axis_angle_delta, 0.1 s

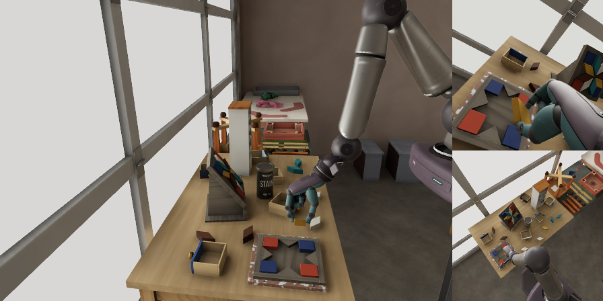R 486 45 122, 2 17 -99, 98 -21 -1, 16, tips 15 25 124, 15 66 125, 7 45 63, -10 43 56, -22 42 51. Base. Camera 635 830 628, 6 -93 -35, -100 -5 -4

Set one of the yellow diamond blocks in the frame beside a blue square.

position: 0.1 0.1 -2.7; rotation: -0.97 0.22 0.10 12.7; gripper: 0.1; thumb: 0.1 1.2 -0.3; index: 0.2 -1.3 -0.4; middle: 0.0 0.0 0.0; ring: 0.0 0.0 0.0; little: 0.1 -0.1 0.1
base: 0.0 0.0 0.0
